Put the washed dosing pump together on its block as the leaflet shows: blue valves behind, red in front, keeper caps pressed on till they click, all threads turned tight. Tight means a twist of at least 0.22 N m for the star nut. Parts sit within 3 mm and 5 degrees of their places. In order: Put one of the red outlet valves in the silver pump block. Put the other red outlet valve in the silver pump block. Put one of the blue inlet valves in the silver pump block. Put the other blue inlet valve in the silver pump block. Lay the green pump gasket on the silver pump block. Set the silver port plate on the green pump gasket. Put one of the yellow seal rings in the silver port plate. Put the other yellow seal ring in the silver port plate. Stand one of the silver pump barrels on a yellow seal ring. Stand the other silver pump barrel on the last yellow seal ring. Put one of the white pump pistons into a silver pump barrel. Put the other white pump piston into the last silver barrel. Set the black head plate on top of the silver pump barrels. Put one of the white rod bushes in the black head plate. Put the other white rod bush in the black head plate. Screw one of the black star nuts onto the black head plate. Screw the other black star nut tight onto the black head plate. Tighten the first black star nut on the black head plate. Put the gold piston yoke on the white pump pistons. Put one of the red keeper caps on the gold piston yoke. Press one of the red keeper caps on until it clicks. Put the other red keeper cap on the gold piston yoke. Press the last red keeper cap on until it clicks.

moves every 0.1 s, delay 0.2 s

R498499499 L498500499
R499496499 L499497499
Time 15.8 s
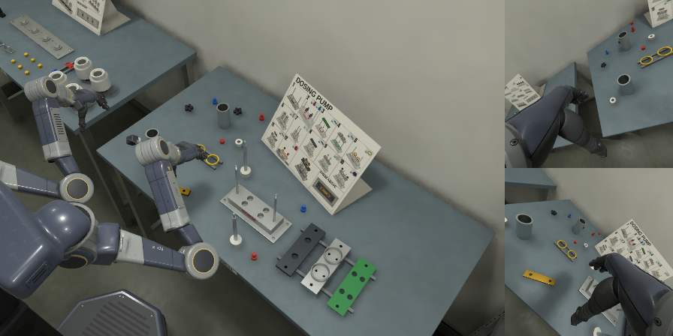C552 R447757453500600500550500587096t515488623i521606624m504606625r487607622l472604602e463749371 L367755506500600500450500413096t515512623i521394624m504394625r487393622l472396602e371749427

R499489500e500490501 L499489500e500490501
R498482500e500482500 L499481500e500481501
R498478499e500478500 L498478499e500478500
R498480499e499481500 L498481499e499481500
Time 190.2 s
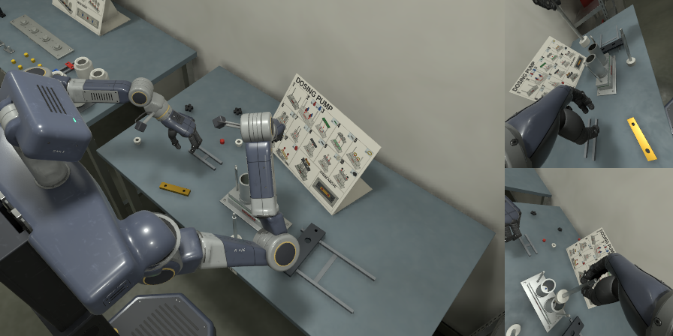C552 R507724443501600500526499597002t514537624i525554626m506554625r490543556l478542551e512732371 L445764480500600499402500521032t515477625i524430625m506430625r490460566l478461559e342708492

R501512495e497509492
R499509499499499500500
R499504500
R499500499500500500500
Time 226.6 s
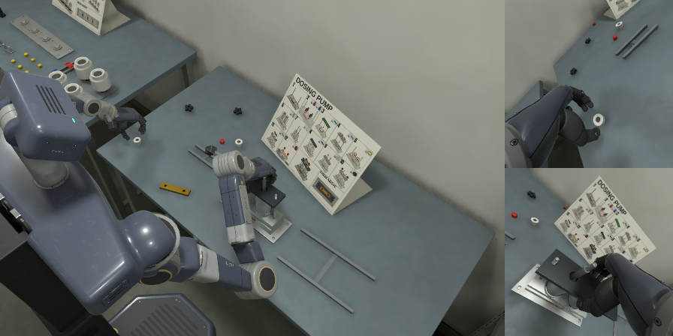C552 R502767445504600497566500575052t515513624i521580625m504580625r488580621l472575609e500753359 L388797526500600499421499439042t515481624i524424626m506425625r490460566l479461560e313705472

hold
R500499499
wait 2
Rt503542487m500486497
R500500499t501527495i499486498m500491498r500497500
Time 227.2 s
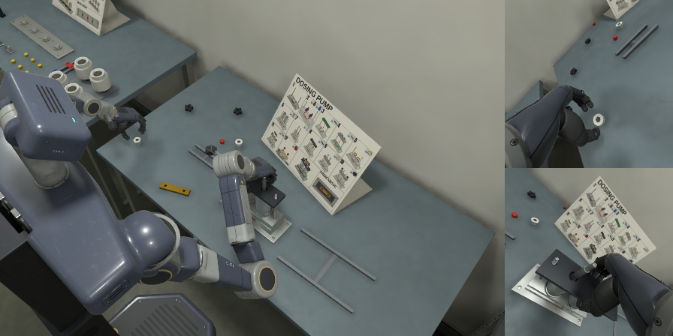C552 R502767445503600497566500575052t515513624i521580625m504580625r488580621l472575609e500753359 L388797526500600499421499439042t515481624i524424626m506425625r490460566l479461560e313705472

Rt500505500i500498500m500498500r500499500
Rt500499500i500501500m500501500r500501500l500501500
Rt500498500i500502500m500503500r500503500l500503500
Rt500497500i500503500m500504500r500504500l500505500
Rt500493499i500506500m500506500r500506500l500509500
Rt500492499i500508500m500507500r500507500l501510500
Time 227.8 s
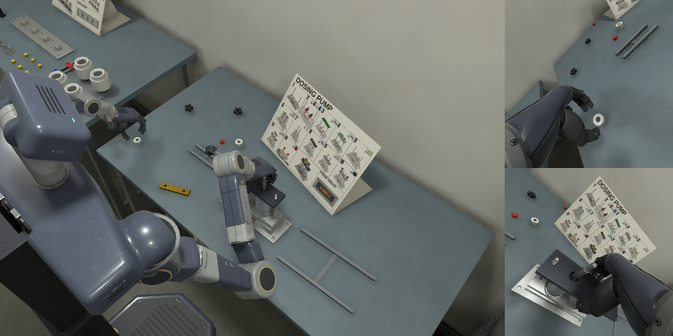C552 R502767445503600497566500575056t515510624i521581625m504581625r488581622l472576609e500753359 L388797526500600499421499439042t515481624i524424626m506425625r490460566l479461560e313705472

Rt500496500i500504500m500503500r500504500
Rt500500501m500501500
Rl500501500
R500497498t500502500r499500500l500502500
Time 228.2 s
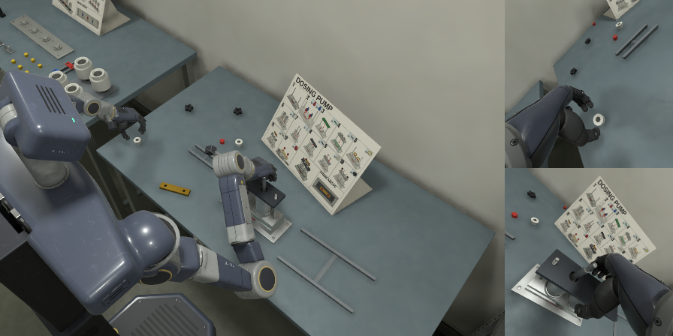C552 R502767445504600497566500575071t515503624i521589625m504589625r488589622l473588609e500753359 L388797526500600499421499439042t515481624i524424626m506425625r490460566l479461560e313705472

R499490498
R499481498501500499500l500501500
R500469498
R500460498
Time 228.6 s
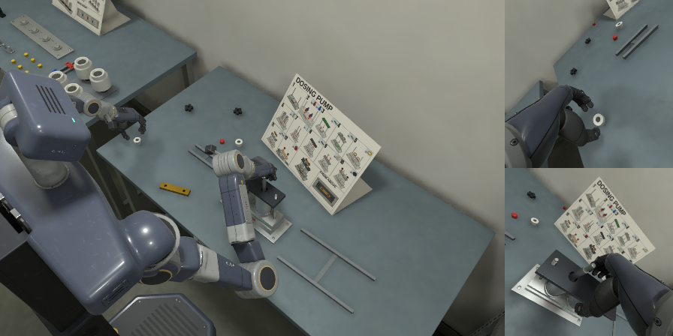C552 R502766445504600497566500575068t515505624i521588625m504588625r487589622l473589609e500752360 L388797526500600499421499439042t515481624i524424626m506425625r490460566l479461560e313705472

R499459499e516474520
R503462498
R511466496500502501500
R521470492500504501500
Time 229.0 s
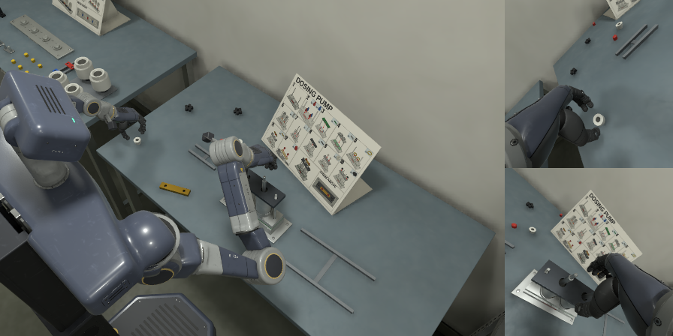C552 R501750445505600498566499575068t515505624i521588625m504588625r487589622l473590609e506744366 L388797526500600499421499439042t515481624i524424626m506425625r490460566l479461560e313705472

R534473489501505501500
R544475486501505501500
R548477485501505501500
R549478484501505501500e511483486
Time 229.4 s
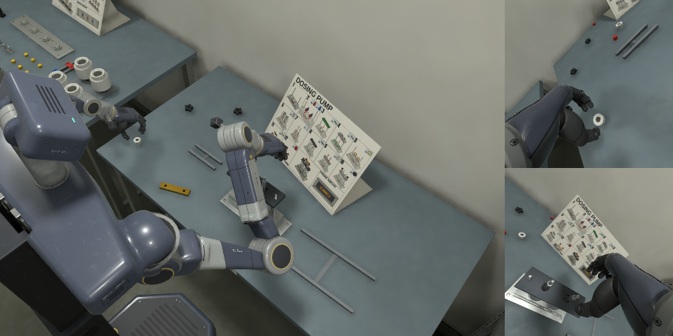C552 R510737443503600498570499572068t515505624i521588625m504588625r487589622l473591609e511736368 L388797526500600499421499439042t515481624i524424626m506425625r490460566l479461560e313705472

R549478484501505501500e511481487
R548479485501505500500e509483490
R544480486501505500500e508483493
R537483488501504500500e507483494
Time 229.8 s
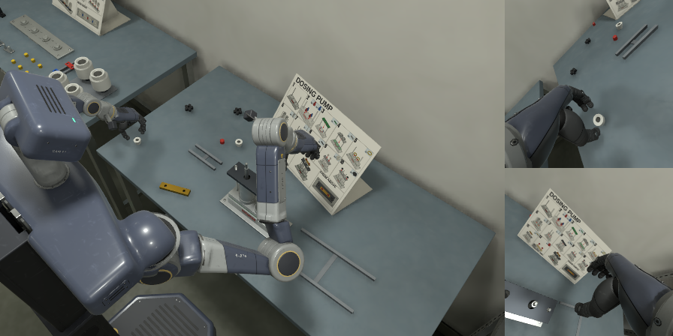C552 R531727437501600499575500566068t515505624i521588625m504588625r487589622l473591609e515729363 L388797526500600499421499439042t515481624i524424626m506425625r490460566l479461560e313705472

R527488491501503500500e504489497
R516493494e502493499
R506496497500501500500
hold
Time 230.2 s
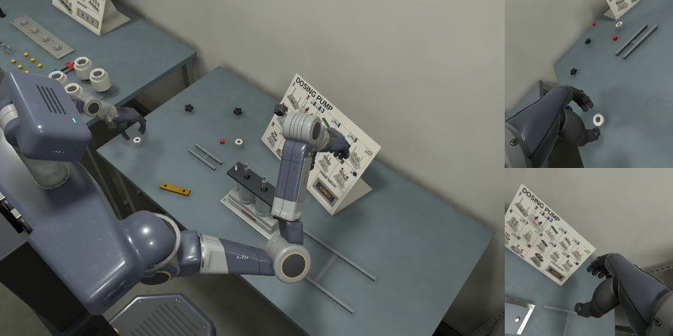C552 R548720432500600500579500562068t515505624i521588625m504588625r487589622l473591609e518723360 L388797526500600499421499439042t515481624i524424626m506425625r490460566l479461560e313705472

R499500499
hold
hold
hold
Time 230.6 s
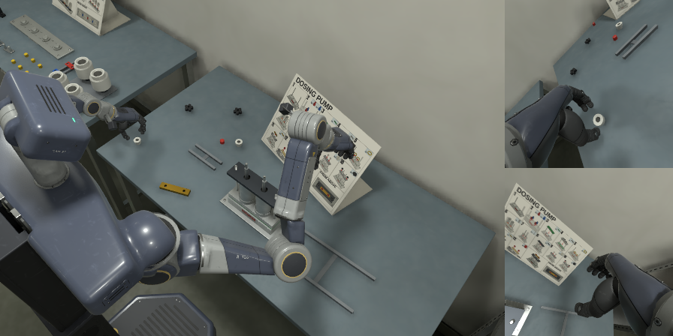C552 R549719431500600500579500561068t515505624i521588625m504588625r487589622l473591609e518722360 L388797526500600499421499439042t515481624i524424626m506425625r490460566l479461560e313705472

R499500499
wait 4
Rt500497500i501504500m500502500r500496499
Rt500491501i502510501m501507501r500480493l501486502
Rt500486499i502512500m502513500r502458474l505461494
Rt500487498i502509499m502515499r503458452l507449469
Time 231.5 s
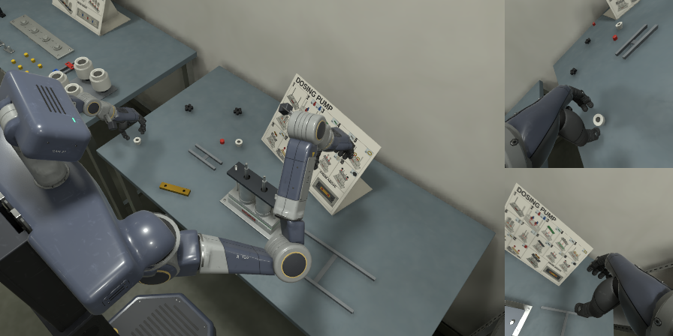C552 R549719432500600500579500561072t515503624i521591626m504590625r487586621l473590609e518722360 L388797526500600499421499439042t515481624i524424626m506425625r490460566l479461560e313705472

Ri501507498m501511499r505477457l505467452
Rr502494475l503491461
Rr500500491l500501484
Rr500500496l500501496
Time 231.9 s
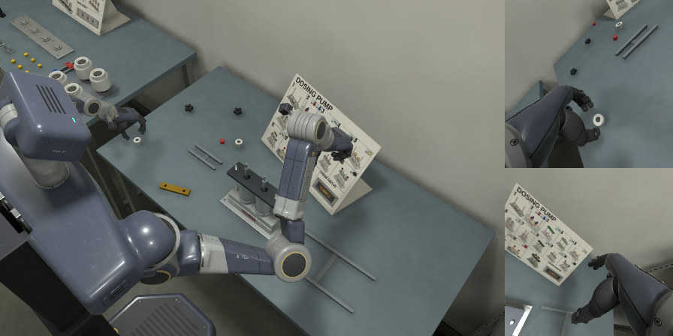C552 R549719432500600500579500561096t515489623i523604625m506606625r491540572l479536570e518722360 L388797526500600499421499439042t515481624i524424626m506425625r490460566l479461560e313705472

Rl500501497
Rl500500498
Rl500501499
hold
hold
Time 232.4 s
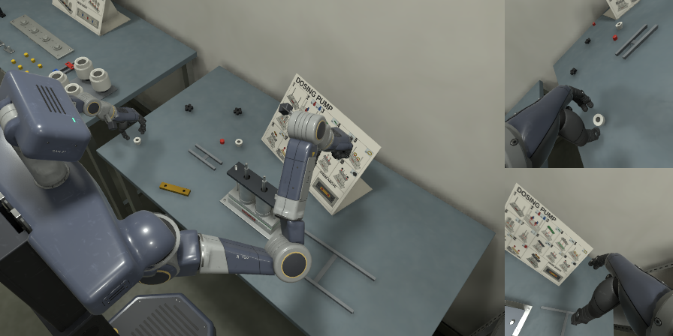C552 R549719432500600500579500561096t515488623i523605624m506607625r491540566l479539560e518722360 L388797526500600499421499439042t515481624i524424626m506425625r490460566l479461560e313705472

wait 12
L500504499501500500500
L501510500
L502515500
L501517499501501500500
L499515499
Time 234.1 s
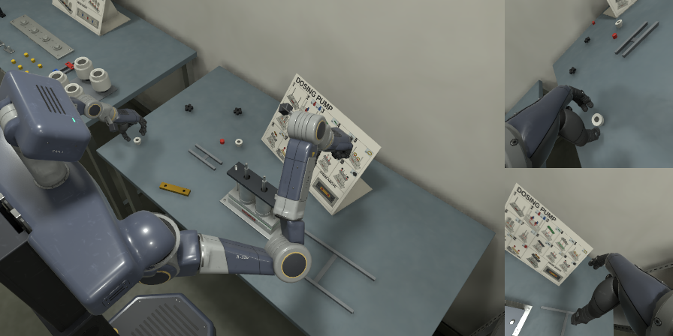C552 R549719432500600500579500561096t515488623i523605624m506607625r491540566l479539560e518722360 L388800526500600500421500439042t515481624i524424626m506425625r490460566l479461560e313706472

L499511499
hold
L500501499
hold
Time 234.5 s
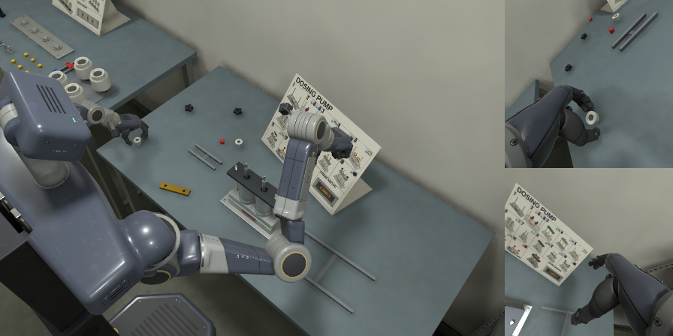C552 R549719432500600500579500561096t515488623i523605624m506607625r491540566l479539560e518722360 L388806526500600500420500440042t515481624i524424626m506425625r490460566l479461560e315712473

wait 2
L500499499
hold
Lt500496500i500504500m500503500
Lt500494500i500506500m500505500
Li500506500m500505500
Lt500495500i500506500m500505500
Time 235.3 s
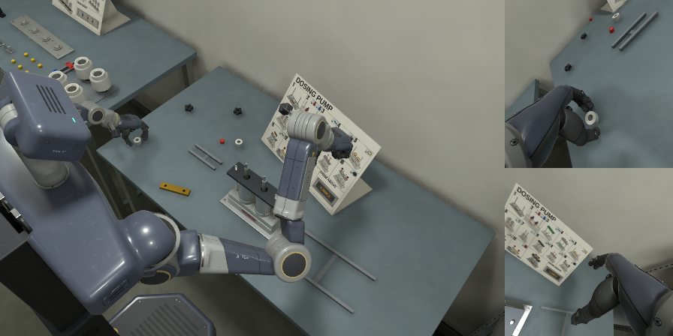C552 R549719432500600500579500561096t515488623i523605624m506607625r491540566l479539560e518722360 L388807526500600500420500439038t515480624i524427626m506426625r490460566l479461560e315712473

Lt500496500i500506500m500505500
Lt500496500i500506500m500505500
Lt500496500i500506500m500505500
Lt500500499i500502500m500505500
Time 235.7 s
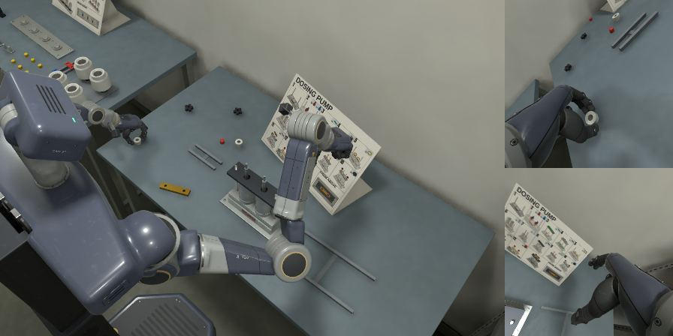C552 R549719432500600500579500561096t515488623i523605624m506607625r491540566l479539560e518722360 L388807526500600500420500439025t515474625i524434626m506433625r490460566l479461560e315712473

Lt500496499i500503499m500501499
Lt501491498i499504499m500502499r500500498l500499499
Lt501486497i499505498m500503498r500500497l501500497
Li499506498m500505498r500500497l501500497
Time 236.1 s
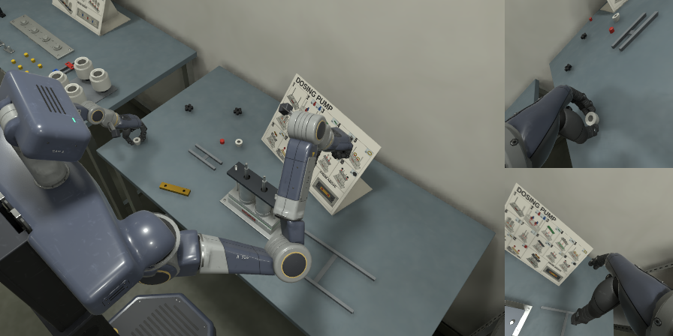C552 R549719432500600500579500561096t515488623i523605624m506607625r491540566l479539560e518722360 L388807526500600500420500439023t515474624i524437626m506435625r490460566l479461559e315712473

Li499507498m499506498r500500497l501499497
Lr500500497l501500497
Lr500500497l500500498
Lt502488497m500505498r500500497l500500498
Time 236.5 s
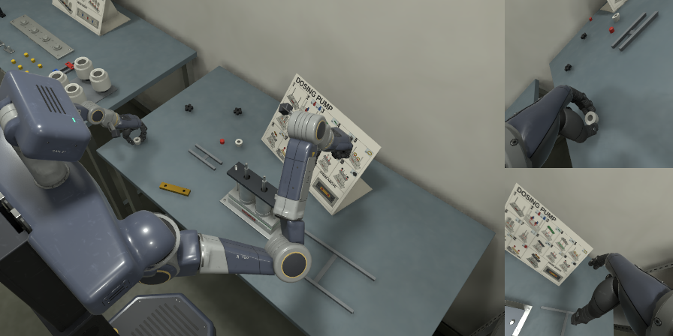C552 R549719432500600500579500561096t515488623i523605624m506607625r491540566l479539560e518722360 L388807526500600500420500439021t515472624i524437626m506435625r490460562l479460556e315712473

hold
Lr500499497l500499498
hold
hold
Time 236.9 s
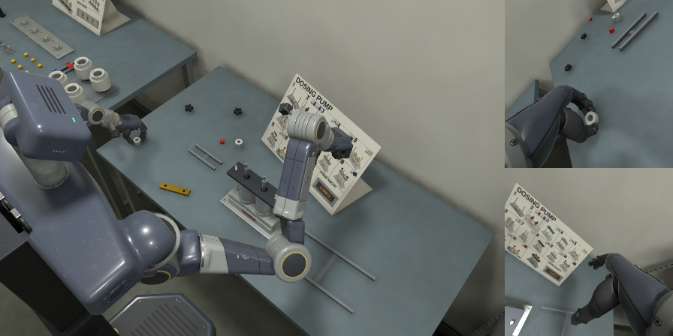C552 R549719432500600500579500561096t515488623i523605624m506607625r491540566l479539560e518722360 L388807526500600500420500439021t515472624i524437626m506436625r490460559l479460553e315712473

Lr499499499l500499499
hold
hold
Lr500498499l500499499
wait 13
Rt500511501i500491501m500495500 L500491499
Rt500518501i500484501m500488500 L502482498e500486503
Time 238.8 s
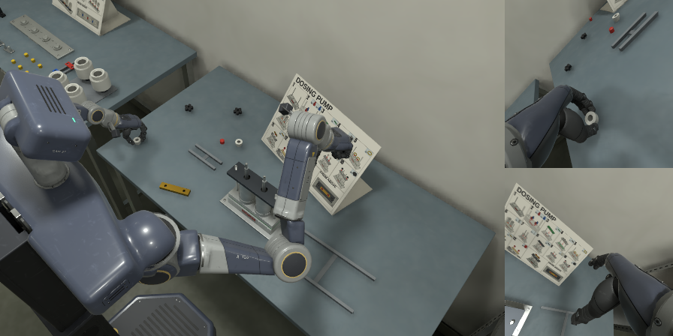C552 R549719432500600500579500561096t515488623i523605624m506607625r491540566l479539560e518722360 L388807526500600500420500439021t515472624i524437626m506436625r490457556l478458551e315712473

Rt500516501i500485501m500488500 L510475492500501500500e502477506
Rt500514500i500487500m500488500 L520472484500503500500e505472509
Rt500513500i500488500m500488500 L530471477500503500500e508476511
Rt500506500i500489500m500488500 L536472473500503500500
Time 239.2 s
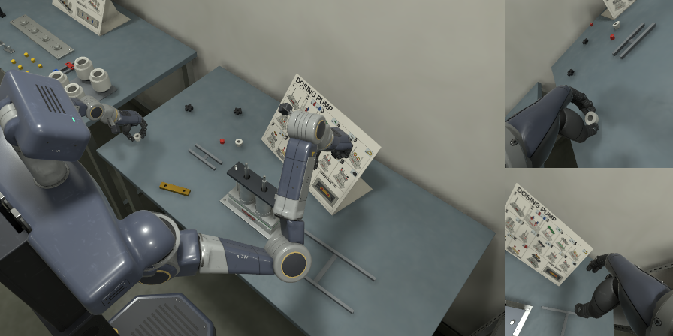C552 R549719432500600500579500561072t515505624i523589625m506595625r491540566l479539560e518722360 L391798524500600500420500440021t515472624i524437626m506436625r490457556l478458551e314706473

Rt500504500i500495500m500488500 L539473471500503500500
Rt500503500i500497500m500495500 L540476470499502500500
Rm500495500 L540476470499502500500
Rt501507499i500495499m500497499r499500499l500500499 L540476470500503500500e520504517
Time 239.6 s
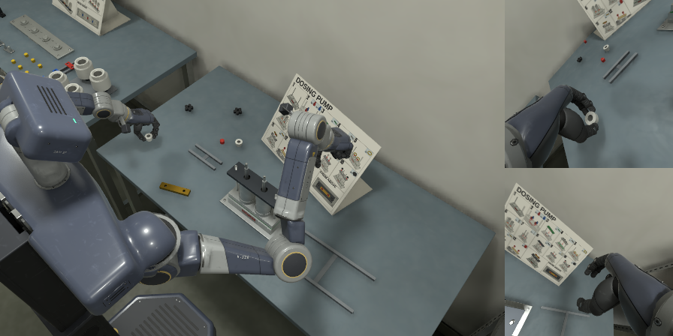C552 R549719432500600500579500561049t515515624i523578625m506580625r491540566l479539560e518722360 L407787513500600501417500444021t515472624i524437626m506436625r490457556l478458551e317700477

Rt500501500i500499500m500498500r499500500l500499500 L541476470500504500500e524501520
Rt501509499i500496499m500496499r500500499l500500499 L541476471500503499500e529501521
Rt500498501i500502501m500500501r500499500l501500500 L540476470500503499500
Rr500499500 L539476470500503500500
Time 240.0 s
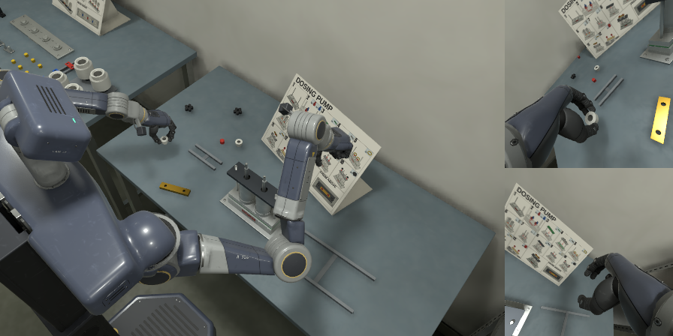C552 R549719432500600500579500561041t515519624i523575625m506576625r490540566l478539560e518722360 L425777500500600500415500448021t515472624i524437626m506436625r490457556l478458551e325703483

Rr500500501 L539476470500503500500
L540476470500503500500e546493520
L540476470500503500500e551489517
Re500498501 L540476471500503500500e551490513
